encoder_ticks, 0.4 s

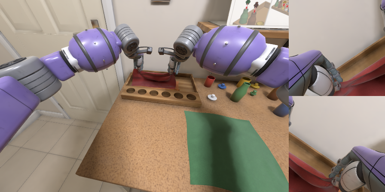R joints 129 23 -88 76 -125 69 -119, 716 -64 89, 11 0 -99, 99 -3 11, 0, tips 17 47 122, 27 55 126, 4 53 125, -12 49 122. L joints 122 29 -76 77 51 -70 49, 721 110 89, 11 0 -99, -99 3 -11, 0, tips 14 -48 120, 22 -57 125, 4 -57 124, -13 -54 122. Torso joints 252. Base. Head 8 42. Camera 214 12 360, 74 10 -67, 14 -99 0
3521,2312,1044,2916,625,2834,689,0,17,47,122,27,55,126,4,53,125,-12,49,122,3434,2374,1186,2929,2632,1248,2600,0,14,-48,120,22,-57,125,4,-57,124,-13,-54,122,252,0,0,2048,2139,2526

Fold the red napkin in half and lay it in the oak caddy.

3492,2297,1029,2873,573,2773,700,0,19,70,110,20,37,118,5,45,121,-12,49,122,3406,2358,1181,2882,2587,1314,2599,0,18,-68,109,20,-40,117,4,-52,121,-13,-54,122,252,0,0,2048,2139,2527
